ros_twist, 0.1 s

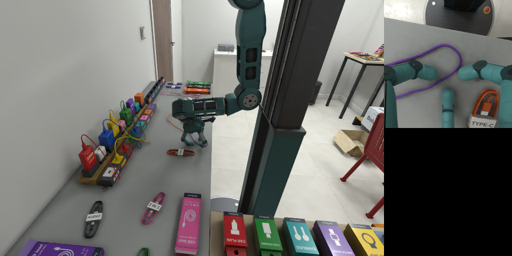R 204 -59 5, -21 -2 -98, 39 91 -11, 34, tips 0 -26 136, 22 13 136, -22 12 136. Base. Camera 210 721 580, 3 -85 -53, -100 -4 1

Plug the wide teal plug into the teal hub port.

twist: {linear: {x: 0.037, y: -0.051, z: 0.060}, angular: {x: 0.00, y: 0.00, z: 0.00}}
gripper: {position: 0.033}
thumb: {thumb_x: 0.000, thumb_y: 0.020, thumb_z: 0.000}
index: {index_x: -0.009, index_y: -0.005, index_z: 0.001}
middle: {middle_x: 0.000, middle_y: 0.000, middle_z: 0.000}
cmd_vel: {linear: {x: 0.000, y: 0.000}, angular: {z: 0.00}}
